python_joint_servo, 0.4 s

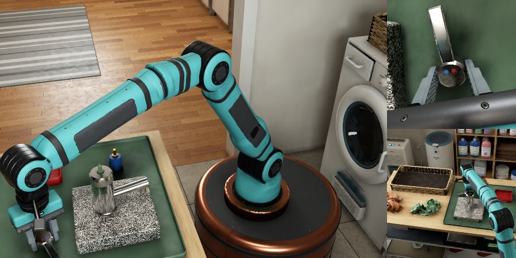R joints -11 27 72 0 80 97, 909 168 871, 0 0 -100, 100 7 0, 43. Camera 1025 987 1712, -46 -69 -57, -83 55 1
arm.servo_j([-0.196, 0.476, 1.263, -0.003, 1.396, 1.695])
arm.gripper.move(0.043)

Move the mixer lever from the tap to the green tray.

arm.servo_j([-0.196, 0.478, 1.265, -0.004, 1.393, 1.695])
arm.gripper.move(0.062)
